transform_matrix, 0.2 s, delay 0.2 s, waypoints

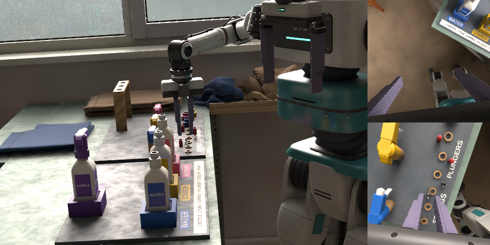R 210 -453 58, 0 0 -100, -87 48 0, 26. L 361 187 333, 0 0 -100, 0 -100 0, 128. Base. Camera 1236 1092 610, -53 -80 -27, -82 57 -6
right matrix: -0.484 -0.875 -0.002 0.210 -0.875 0.484 0.001 -0.453 0.000 0.002 -1.000 0.058; gripper: 0.026
left matrix: 1.000 0.001 0.000 0.361 0.001 -1.000 -0.001 0.187 0.000 0.001 -1.000 0.333; gripper: 0.128
base: 0.000 0.000 0.000

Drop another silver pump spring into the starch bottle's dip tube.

right matrix: -0.484 -0.875 -0.001 0.210 -0.875 0.484 0.000 -0.453 0.000 0.001 -1.000 0.043
left matrix: 1.000 0.001 0.000 0.361 0.001 -1.000 -0.001 0.187 0.000 0.001 -1.000 0.334
